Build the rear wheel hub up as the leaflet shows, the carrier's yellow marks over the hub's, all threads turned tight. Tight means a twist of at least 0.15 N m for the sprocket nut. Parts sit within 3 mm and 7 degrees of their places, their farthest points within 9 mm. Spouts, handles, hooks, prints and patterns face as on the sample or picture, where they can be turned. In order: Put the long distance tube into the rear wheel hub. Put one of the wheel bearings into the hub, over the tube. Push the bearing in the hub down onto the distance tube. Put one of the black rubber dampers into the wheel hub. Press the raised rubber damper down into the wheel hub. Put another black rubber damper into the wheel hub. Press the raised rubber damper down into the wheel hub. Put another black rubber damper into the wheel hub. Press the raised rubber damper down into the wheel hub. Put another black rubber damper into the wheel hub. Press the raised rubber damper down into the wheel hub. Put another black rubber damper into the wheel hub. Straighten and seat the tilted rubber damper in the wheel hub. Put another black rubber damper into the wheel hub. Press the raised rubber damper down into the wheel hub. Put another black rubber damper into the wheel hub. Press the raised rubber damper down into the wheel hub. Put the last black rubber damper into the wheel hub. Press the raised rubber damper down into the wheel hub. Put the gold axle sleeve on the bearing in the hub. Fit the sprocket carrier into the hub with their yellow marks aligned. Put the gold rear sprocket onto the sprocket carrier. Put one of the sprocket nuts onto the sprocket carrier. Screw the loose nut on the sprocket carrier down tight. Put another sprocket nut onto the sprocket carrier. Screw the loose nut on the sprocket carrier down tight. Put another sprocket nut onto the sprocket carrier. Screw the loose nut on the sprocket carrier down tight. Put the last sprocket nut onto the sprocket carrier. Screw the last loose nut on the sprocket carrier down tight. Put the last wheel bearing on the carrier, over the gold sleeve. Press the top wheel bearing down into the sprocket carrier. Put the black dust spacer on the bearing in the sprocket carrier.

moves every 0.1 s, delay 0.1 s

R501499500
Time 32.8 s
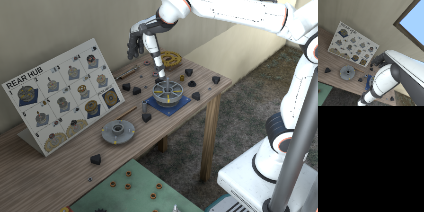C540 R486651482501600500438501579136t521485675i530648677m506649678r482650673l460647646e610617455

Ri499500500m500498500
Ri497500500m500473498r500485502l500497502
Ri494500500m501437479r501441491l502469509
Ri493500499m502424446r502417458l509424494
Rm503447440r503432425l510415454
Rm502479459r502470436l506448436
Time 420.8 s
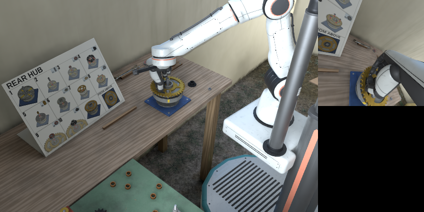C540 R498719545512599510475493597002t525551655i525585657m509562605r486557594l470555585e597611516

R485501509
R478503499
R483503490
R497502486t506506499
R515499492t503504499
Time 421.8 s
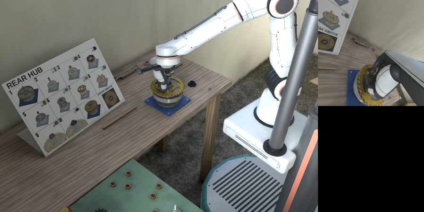C540 R499719545512599510475493597002t525550654i525584657m509562605r486557594l470555585e597611516

hold
hold
R499499509
R495499515
R485500510
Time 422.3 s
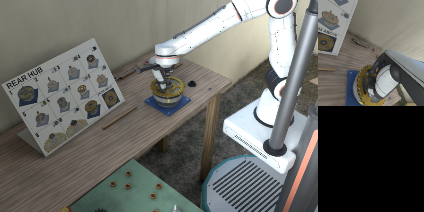C540 R498719547512599510475493597003t525549654i525584657m509562605r486557594l470555585e597611516

R478502499
R484503489
R498503486t505507498
R515499492t502504499
R524497502t501501500
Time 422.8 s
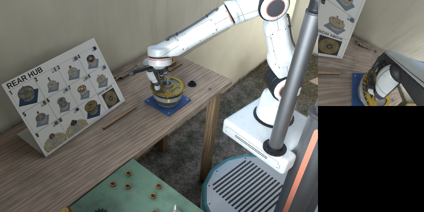C540 R494720544512599511475493597002t525550654i525585657m509562605r486557594l470555585e593613516

R518497511t500499500
R502498515
R486500509
R478503499t499501500
R483503490
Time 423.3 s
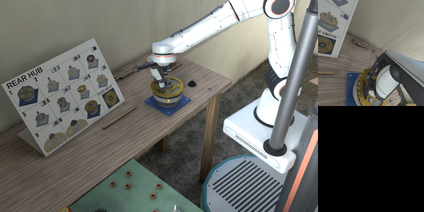C540 R494719547512599510475493597008t521544656i525584657m509562605r486557594l470555585e592613516

R497502486t505507499
R515499492t503505499
R524497502
R518497511t500499500
R502498515t499498500
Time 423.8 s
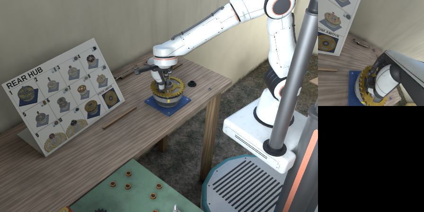C540 R498719546512599510475493597001t525551654i525584657m509562605r486557594l470555585e597611516

R485501509
R477503499
R484503490
R498502486t506507499
R515499492
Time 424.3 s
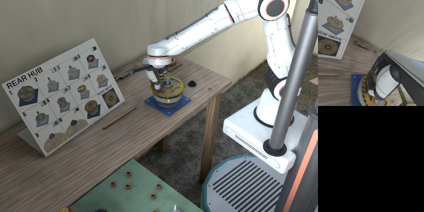C540 R492720544512599510475493597003t524549654i525584657m509562605r486557594l470555585e591613516

R524497502
R519497512t500499500
R503498515t499499500
R486501509t499499500
R477503499
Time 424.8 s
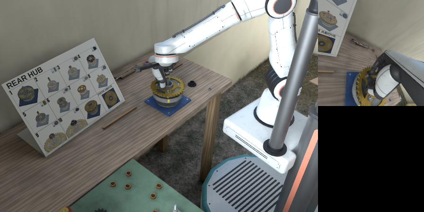C540 R496719548512599510475493597007t522545656i525584657m509562605r486557594l470555585e595612517

R484503490
R497502486t506507498
R514500492t505506499
R524498501t502502500
R517497511t500499501
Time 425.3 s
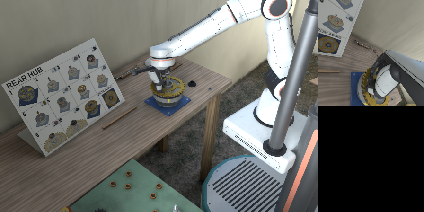C540 R497720545512599511475493597001t525551654i525585657m509562606r486557594l470555585e596612516

R502498515
R485500509t499498500
R477502499
R484503490t502504498
R498503486t505507498
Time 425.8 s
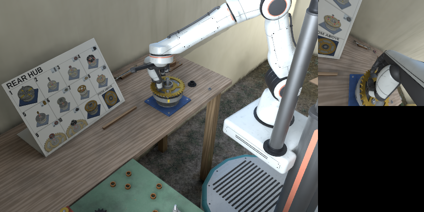C540 R492720546513599510475493597006t521546655i525584657m509562605r486557594l470555585e591613516

R514500492t505506499
R524498500t502502500
R519497505t500499501
R507498506
hold
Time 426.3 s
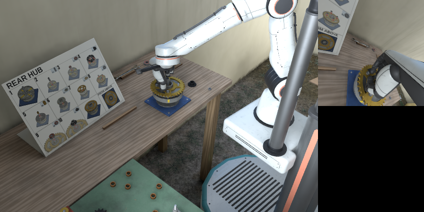C540 R499719546512599510475493597002t525550655i525584657m509562605r486557594l470555585e597611516

Rt499499500
hold
Rt499500500
R501499500500499500500
R499499500500494500500
R496500500499489500500
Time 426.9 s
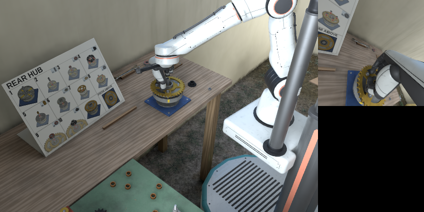C540 R498719546512599511472493596003t524549655i525584657m509562605r486557594l470555585e598611516

R495500500499487500500
R495500500499486500500
R494499500499486501500
R495499500499487501500
R498499500500492500500
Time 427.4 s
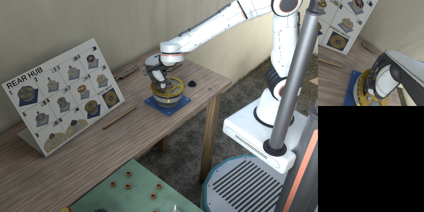C540 R494720546510599512448495585003t524549655i525584657m509562605r486557594l470555585e602610517

hold
hold
Rt500503500i500497500
Rt500505500i500495500
Rt500500499i500495500
Ri501495500
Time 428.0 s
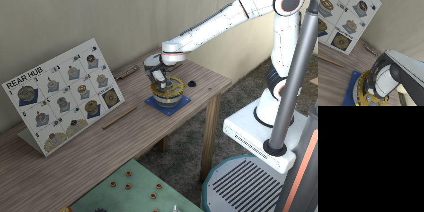C540 R494719546510599512446495584000t524551655i526581657m509562605r486557594l470555585e603610517

Ri501495500
Ri500498499
Rt501508497i501493495m500500498r500500498l500500498
Rt502517493i503485490m500499495r500500496l501500496
Rt504523489i505479486r500500496
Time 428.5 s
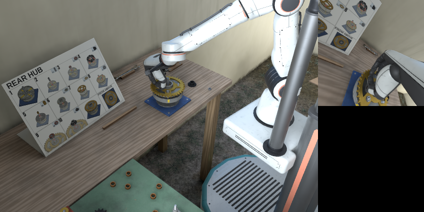C540 R494719546510599512446495584000t524550654i526579657m509562603r486557592l470555583e603610517

Rm500500495r500500496l501501496
Rt504523488i505477485m500500495r500500496l501501496
Rr500501496
Rm500500496r500501496l500501497
Rm500500496r500501496l500501497
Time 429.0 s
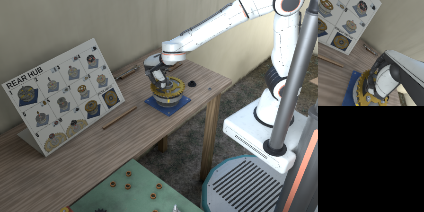C540 R494719546510599512446495584000t524550654i526579657m509561596r486557585l470557577e603610517

hold
Rm500501496r500501497l500501497
hold
Rm500501497r499502498l500501498
Rm500502498r499502498l500501499
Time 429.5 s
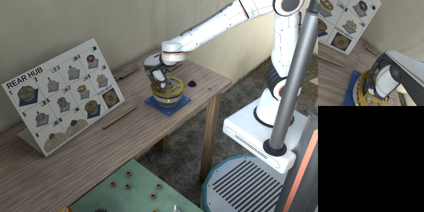C540 R494719546510599512446495584000t524550654i526579657m509563589r486559580l469559573e603610517

hold
hold
Rr500502499
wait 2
R501500500500501501500
R501500500500506500500
R501500500500511500500
R501500501500514500500
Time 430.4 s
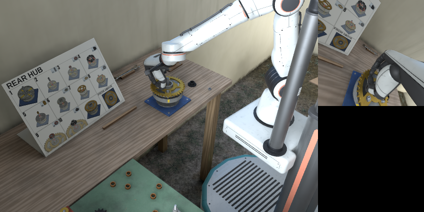C540 R494719546510599512449495586000t524550654i526579658m509564589r486561579l469559572e602610517

R501500501500514500500
R501500501500514500500
R501500501500513500500
R501500500500508500500
hold
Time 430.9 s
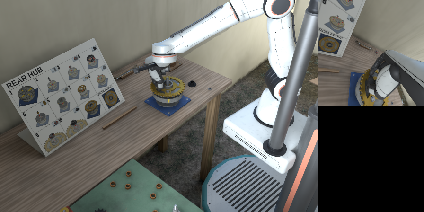C540 R494719546512599509473495596000t521550655i526579658m509564589r486561579l469559572e594612516

R502500500500501500500
hold
R501499500500500500500
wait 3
Rt506521489i504481488
Rt502509496i501491495
Rt500499500i501500500
Ri500501500
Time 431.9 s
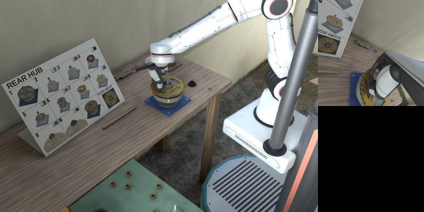C540 R494719546513599509474495596000t521550655i526579658m509564589r486561579l469559572e594612516

Rt500498500i500502500
Rt500497500i499503500
Rt502499500i500504500m500498506r500498505l501498503
Rt503502500i500503499m500497510l501497505
Ri500501499m500497511r500497509l501497508
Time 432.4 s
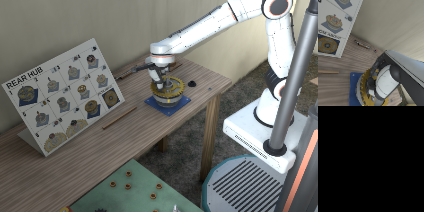C540 R494719546513599509474495597004t522548655i526583658m509563592r486560582l469558574e594612516

Rm499500509r500499506
Rm499501506r500500505l500500504
Rm500501503r500500503l501500502
Rr500500503l501500503
Rm500500501r500499502
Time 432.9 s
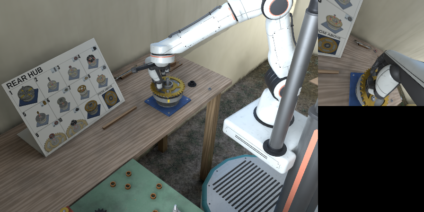C540 R494719545512599509474495597002t524550655i526584657m509562604r486558591l470556583e594612516

R501491501t501501499r500499502
R502481501500501500500t501499499i500501500
R510471504500504500500t501498500i500502500
R520468507500506500500t500498500m500500501
R534477511500508499500
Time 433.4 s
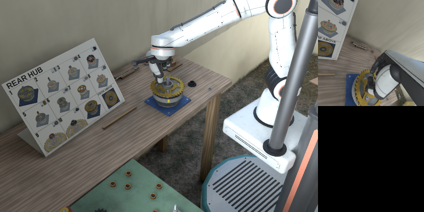C540 R497710547513599508478495597003t525549654i526585657m509562605r486557593l470556584e597611517

R545491514500509499500
R550499516500509499500
R551501516500509498500r500500501
R551502516500509498500
R551502516500509498500
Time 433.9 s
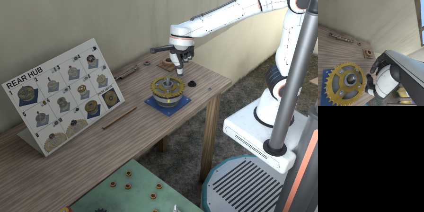C540 R524706555514599505495495600004t525548654i526585657m509562605r486557594l470556584e619608518

R552505516500510498500
R550508516501510498500
R549515516501510498500
R546522515500509498500
R538530513500509498500
